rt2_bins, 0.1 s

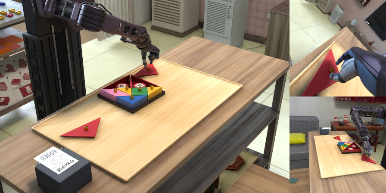R 376 121 51, 0 -1 -100, -6 100 -1, 17, tips 13 19 105, 13 60 105, 6 37 62, -8 34 55, -18 32 50. Base. Camera 1377 -1167 838, -54 68 -51, 79 62 -1

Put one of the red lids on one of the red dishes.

0 128 128 125 128 128 128 207 128 130 128 128 126 128 128 128 128 128 128 128 128 128 128 128 128 128
